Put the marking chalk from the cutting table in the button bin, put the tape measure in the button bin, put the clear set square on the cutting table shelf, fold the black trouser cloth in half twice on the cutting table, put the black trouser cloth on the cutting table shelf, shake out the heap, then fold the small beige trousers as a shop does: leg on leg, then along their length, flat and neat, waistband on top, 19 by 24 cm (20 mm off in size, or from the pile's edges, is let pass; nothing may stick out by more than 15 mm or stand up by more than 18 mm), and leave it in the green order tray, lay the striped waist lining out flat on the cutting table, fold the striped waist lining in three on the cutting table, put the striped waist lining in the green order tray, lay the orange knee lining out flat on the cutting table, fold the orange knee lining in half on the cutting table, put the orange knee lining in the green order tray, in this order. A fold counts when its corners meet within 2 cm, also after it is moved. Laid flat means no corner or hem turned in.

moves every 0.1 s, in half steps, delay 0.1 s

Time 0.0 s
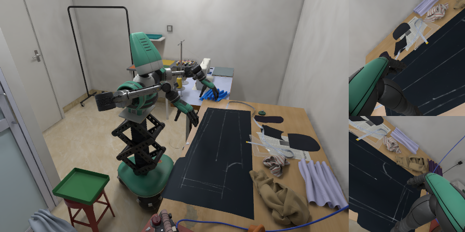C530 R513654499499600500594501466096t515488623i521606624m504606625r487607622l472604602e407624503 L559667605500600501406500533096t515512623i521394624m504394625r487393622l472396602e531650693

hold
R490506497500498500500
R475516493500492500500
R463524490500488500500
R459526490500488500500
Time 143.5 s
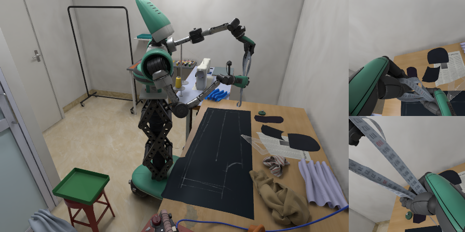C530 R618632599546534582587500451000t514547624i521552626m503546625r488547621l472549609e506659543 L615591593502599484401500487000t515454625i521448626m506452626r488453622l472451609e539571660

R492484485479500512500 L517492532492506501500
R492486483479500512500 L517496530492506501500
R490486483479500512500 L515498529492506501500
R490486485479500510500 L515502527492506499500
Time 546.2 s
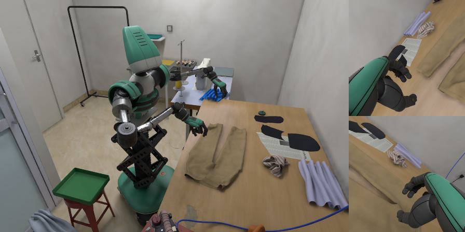C530 R533687511523597492592476470036t515521624i524573625m506573625r490540566l479539560e440649463 L583675620513598488428517567035t515478624i523429626m506428625r490460566l478461559e501659694

R444526423498508496500 L458560464500478500500
R443526422498506496500 L458560464500476500500
R443524422500506496500 L458562464500476502500
R444524423500508496500 L458560464500478502500
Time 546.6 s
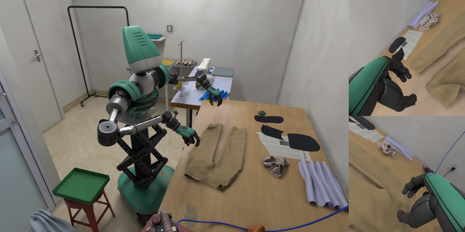C530 R521693495526596490590472466036t515521624i524573625m506573625r490540566l479539560e417645460 L574688612515598491418518554035t515478624i523429626m506428625r490460566l478461559e495666693

R446524427498508496500 L458558466500480500500
R455522440 L465548472500482500500
R467516455500504498500 L476534478500486500500
R483508476 L489518489
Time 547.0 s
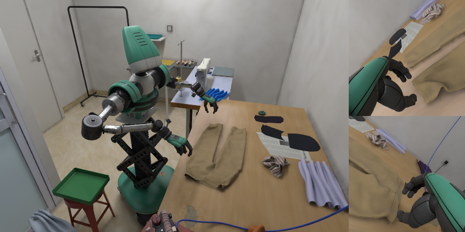C530 R510697481528595488588469462036t515521624i524573625m506573625r490540566l479539560e400638463 L566699606516598493411517541035t515478624i523429626m506428625r490460566l478461559e491673691

R495502492
hold
hold
hold
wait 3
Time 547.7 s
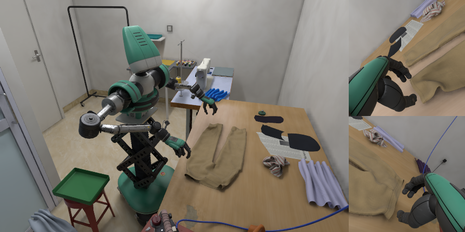C530 R509698479528595488587469461036t515521624i524573625m506573625r490540566l479539560e397636464 L565700605516598493410517540035t515478624i523429626m506428625r490460566l478461559e491675689

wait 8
Re500500502
Re500500502
Re500500500
Re500500500
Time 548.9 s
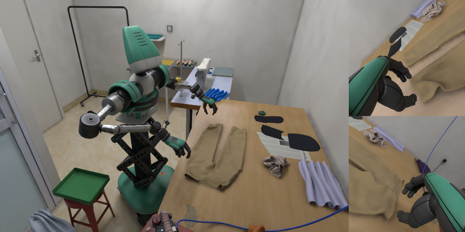C530 R509698479528595488587469461036t515521624i524573625m506573625r490540566l479539560e397636464 L565700605516598493410517540035t515478624i523429626m506428625r490460566l478461559e491675689

Re500500500
Re500500500
Re500500500
Re500500500
Re500500500
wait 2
L515504490
L534508478500498502500
L557514466502498504500
L570518456503498506500
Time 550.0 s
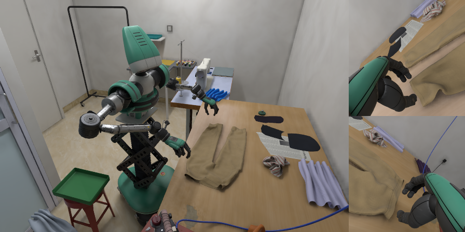C530 R508698479528595488587469461036t515521624i524573625m506573625r490540566l479539560e397636464 L568701603515599493410517540035t515478624i523429626m506428625r490460566l478461559e494677687

L577520452
L577520452500500504500
L578520454502500504500
L578518454502498504500
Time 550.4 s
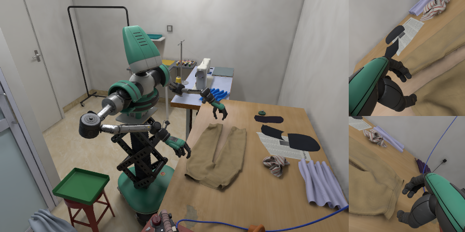C530 R509698479528595488587469461036t515521624i524573625m506573625r490540566l479539560e397636464 L584706593511599495409512539035t515478624i523429626m506428625r490460566l478461559e507682672

L577520452502498504500
L577520452500498504500
L577520452500498504500
L574524454502498504500
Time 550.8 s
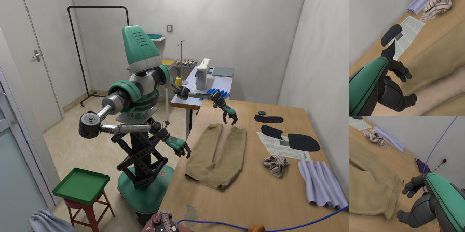C530 R509698479528595488587469461036t515521624i524573625m506573625r490540566l479539560e397636464 L600710583507600497408508538035t515478624i523429626m506428625r490460566l478461559e517683655

L560542463
L543558473
L526560483
L515546488
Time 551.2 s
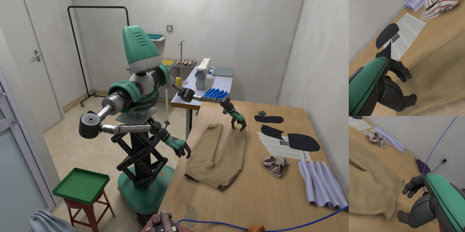C530 R509698479528595488587469461036t515521624i524573625m506573625r490540566l479539560e397636464 L613718575504600498407505538035t515478624i523429626m506428625r490460566l478461559e524680640

L506528495
L502510500
hold
hold
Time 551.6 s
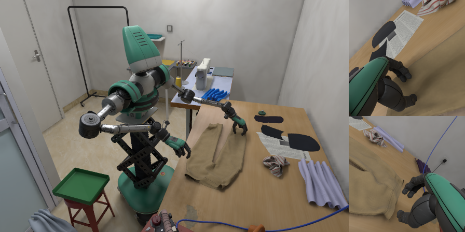C530 R509698479528595488587469461036t515521624i524573625m506573625r490540566l479539560e397636464 L615724573505600498407506537035t515478624i523429626m506428625r490460566l478461559e524681637

L500502500
L500504500
hold
hold
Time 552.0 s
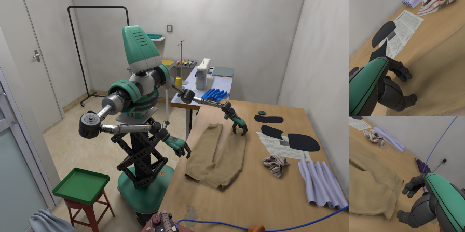C530 R509698479528595488587469461036t515521624i524573625m506573625r490540566l479539560e397636464 L615725573505600498407506537035t515478624i523429626m506428625r490460566l478461559e523681636

hold
L500502500
hold
L500502500
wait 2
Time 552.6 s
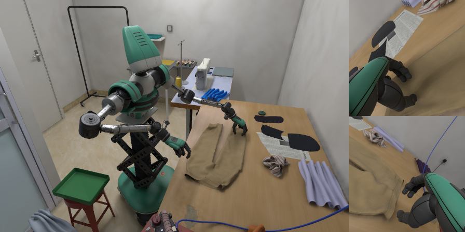C530 R509698479528595488587469461036t515521624i524573625m506573625r490540566l479539560e397636464 L615725573505600498407506537035t515478624i523429626m506428625r490460566l478461559e523681636

hold
L500502500
hold
L498502500
hold
L500502502
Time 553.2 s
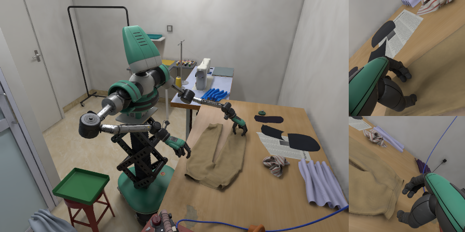C530 R509698479528595488587469461036t515521624i524573625m506573625r490540566l479539560e397636464 L615726573505600498407506537035t515478624i523429626m506428625r490460566l478461559e523681636

hold
hold
L500504500
hold
L500506500
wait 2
L504506500
L508506499500502500500
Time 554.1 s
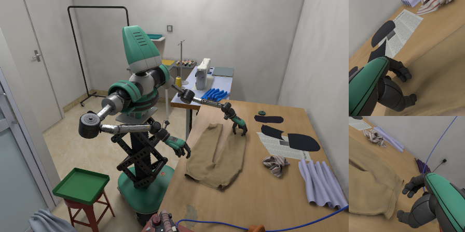C530 R508698479528595488587469461036t515521624i524573625m506573625r490540566l479539560e397636464 L615726573505600498407506537034t515478624i523429626m506428625r490460566l478461559e523681636

L512506497
L514506497500504500500
L516506496500504500500t501498500
L518506496500504500500
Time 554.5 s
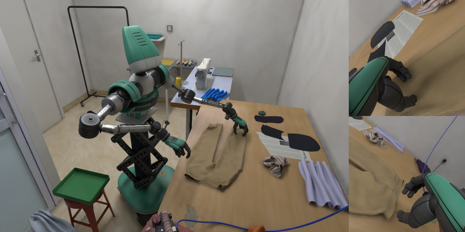C530 R508698479528595488587469461036t515521624i524573625m506573625r490540566l479539560e397636464 L617726573505600498408505538036t515479624i523429626m506428625r490460566l478461559e525680634

L518506496500504500500
L518506496500504498500t500497500
L518506496500504498500
L518506496500504498500
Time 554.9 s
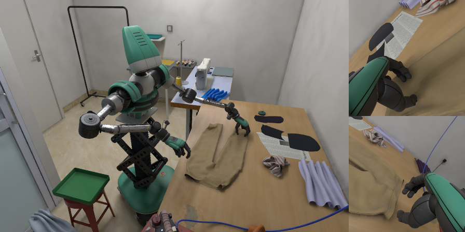C530 R508698479528595488587469461036t515521624i524573625m506573625r490540566l479539560e397636464 L620726571504600498409505542036t515479625i523429626m506428625r490460566l478461559e527677631

L518506496500504500500t500497500
L518506496500504500500
L514506499
L510506499500502498500
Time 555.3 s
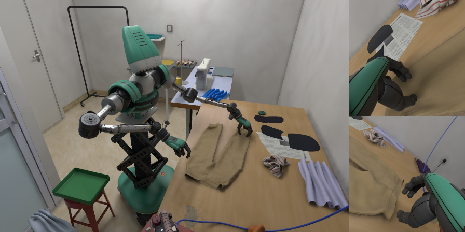C530 R508698479528595488587469461036t515521624i524573625m506573625r490540566l479539560e397636464 L624726570504600498410505544034t515478625i523429626m506428625r490460566l478461559e529674627

L506506499t500498499
L504506500
hold
hold
